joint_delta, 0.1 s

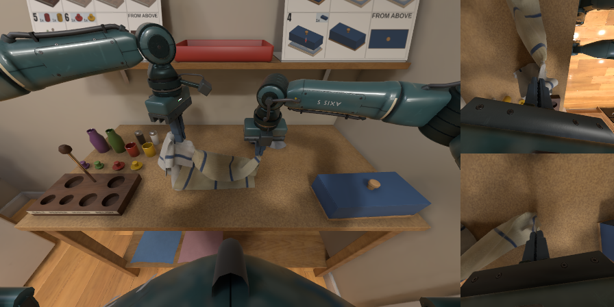R joints 101 29 -97 98 -90 83 -111, 495 -93 184, 18 0 -98, -1 -100 0, 2. L joints 111 35 -95 96 107 -95 -44, 462 139 267, 1 0 -100, -97 26 -1, 3. Torso joints 336. Base. Head 0 41. Camera 114 0 511, 75 0 -66, 0 -100 0

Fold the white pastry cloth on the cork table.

R500500500500500500500501 L499500501498501500496497 B500500500
